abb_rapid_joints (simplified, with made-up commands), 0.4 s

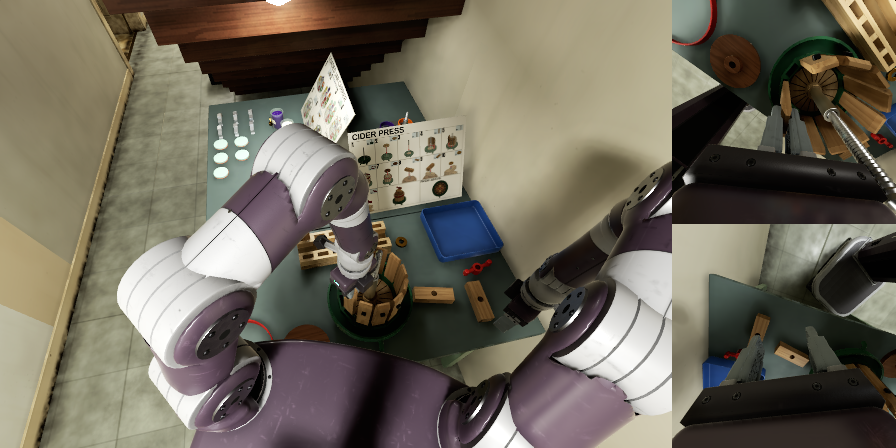R joints 29 35 27 111 0 8 -80, 339 -343 215, 0 0 -100, -78 63 1, 60. L joints -30 15 49 100 0 15 -97, 323 34 242, 0 0 -100, 80 -60 -1, 11. Torso joints 885. Base. Camera 12 11 970, 56 11 -82, 19 -98 0
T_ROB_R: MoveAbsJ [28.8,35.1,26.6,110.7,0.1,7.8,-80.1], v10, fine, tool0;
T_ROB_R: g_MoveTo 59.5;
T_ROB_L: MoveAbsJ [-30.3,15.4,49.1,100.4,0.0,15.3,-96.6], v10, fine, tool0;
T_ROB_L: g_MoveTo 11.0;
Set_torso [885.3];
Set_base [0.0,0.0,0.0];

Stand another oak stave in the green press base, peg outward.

T_ROB_R: MoveAbsJ [28.9,35.0,26.6,110.8,0.3,7.7,-80.3], v10, fine, tool0;
T_ROB_L: MoveAbsJ [-30.5,16.3,49.7,99.9,1.1,14.1,-97.6], v20, fine, tool0;
T_ROB_L: g_MoveTo 0.0;
Set_base [-0.1,0.1,0.0];
